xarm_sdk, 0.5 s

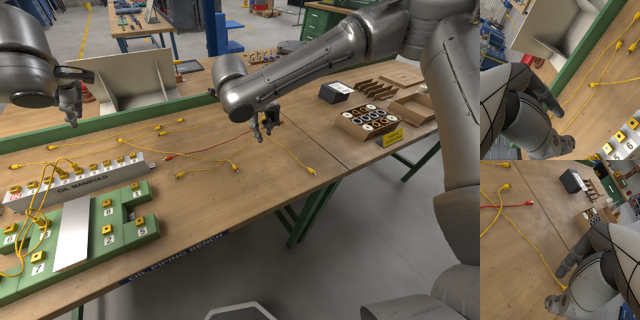R 588 -158 165, -16 -15 -98, 62 -78 2, 15, tips 15 28 135, 16 73 136, 6 47 80, -11 44 71. L 625 355 253, -6 30 -95, -98 -18 0, 16, tips 15 -28 134, 16 -73 135, 7 -47 80, -11 -43 71. Base. Head -9 46. Camera 136 -11 537, 69 -11 -72, -15 -99 0
right.set_servo_cartesian([588.1, -157.9, 165.3, 178.9, 12.3, 38.1])
right.set_gripper_position(125)
right.move_thumb(14.9, 28.3, 134.5)
right.move_index(16.2, 72.8, 136.0)
right.move_middle(6.5, 46.7, 79.8)
right.move_ring(-11.2, 43.5, 70.9)
left.set_servo_cartesian([624.8, 354.8, 252.8, 179.7, 18.0, -79.6])
left.set_gripper_position(130)
left.move_thumb(14.9, -28.2, 134.4)
left.move_index(16.2, -73.3, 135.1)
left.move_middle(7.1, -47.1, 79.9)
left.move_ring(-10.8, -43.0, 70.9)
base.move(0.0, 0.0, 0.0)
head.move(-8.7, 45.9)

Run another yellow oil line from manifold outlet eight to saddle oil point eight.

right.set_servo_cartesian([571.5, -82.7, 112.5, 179.9, 10.0, 21.3])
right.move_thumb(15.2, 28.3, 134.5)
right.move_index(16.0, 72.8, 136.0)
right.move_middle(6.3, 46.8, 79.9)
right.move_ring(-11.2, 43.6, 70.5)
left.set_servo_cartesian([624.7, 355.3, 252.6, 179.7, 18.0, -79.6])
left.set_gripper_position(128)
left.move_thumb(15.2, -28.3, 134.4)
left.move_index(16.1, -73.5, 135.1)
left.move_middle(7.0, -47.1, 79.9)
left.move_ring(-10.8, -43.5, 70.3)
